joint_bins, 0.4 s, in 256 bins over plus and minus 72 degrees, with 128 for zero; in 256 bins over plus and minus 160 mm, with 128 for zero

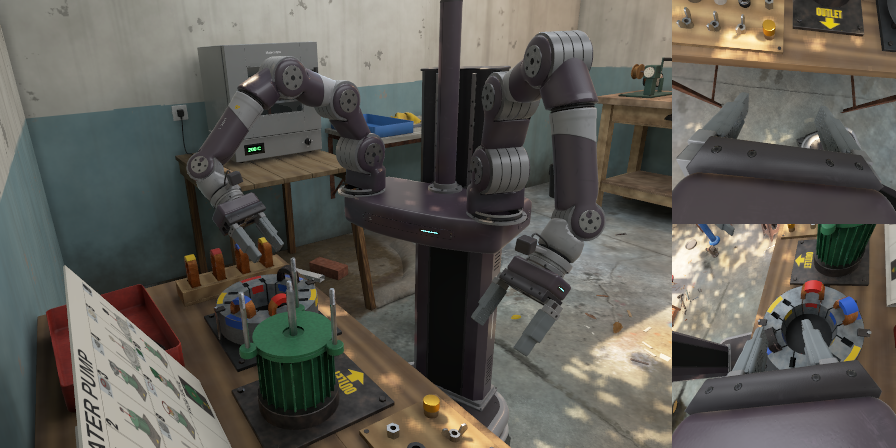R joints 14 27 28 83 -129 -69 -131, 477 -124 151, -1 75 -66, 100 -5 -6, 49. L joints 48 9 43 112 87 40 23, 379 333 76, 59 -29 -75, -46 -89 -2, 94. Torso joints 625. Base. Camera 1075 573 532, -72 -61 -35, -63 77 -5

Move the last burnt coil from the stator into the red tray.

125 130 134 129 125 131 107 134 128 128 128 128 128 128 128 255 128 128 128 128
